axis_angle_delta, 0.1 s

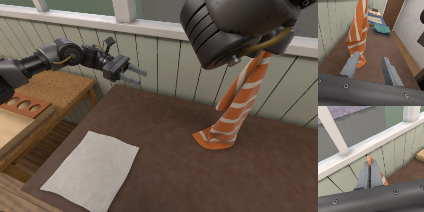R 557 -210 483, 74 -62 -26, -64 -77 0, 3. L 568 148 312, -20 -96 -21, -98 21 0, 49. Base. Head 9 46. Camera 130 12 627, 69 10 -72, 15 -99 0

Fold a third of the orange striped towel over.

right position: 0.0 0.0 0.0; rotation: -0.91 -0.06 0.41 0.1; gripper: 0.5
left position: -0.1 -0.6 -0.6; rotation: 0.67 -0.73 -0.14 3.6
